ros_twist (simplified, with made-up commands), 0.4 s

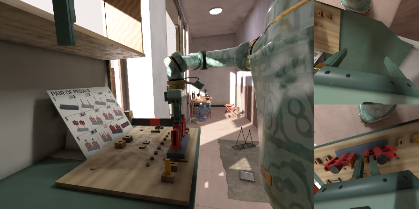R 375 -224 929, -2 0 -100, 5 100 0, 18. L 460 268 1141, 0 0 -100, 0 100 0, 110. Base. Camera 299 397 1078, 24 -96 -13, -97 -24 -5

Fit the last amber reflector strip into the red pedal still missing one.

right_twist: {linear: {x: 0.000, y: 0.005, z: 0.050}, angular: {x: 0.00, y: 0.00, z: 0.00}}
right_gripper: {position: 0.018}
left_twist: {linear: {x: 0.000, y: 0.000, z: 0.000}, angular: {x: 0.00, y: 0.00, z: 0.00}}
left_gripper: {position: 0.110}
cmd_vel: {linear: {x: 0.000, y: 0.000}, angular: {z: 0.000}}
